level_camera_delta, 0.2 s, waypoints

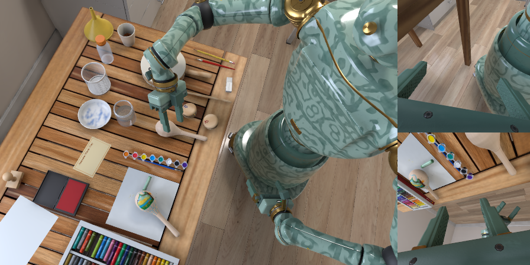R -16 847 343, 16 82 -54, 64 33 70, 50. L 314 1073 205, -18 56 81, 96 27 3, 110. Camera 1767, 7 94 35, 100 -7 0

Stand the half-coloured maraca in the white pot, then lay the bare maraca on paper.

R500500500500500500500 L500520500
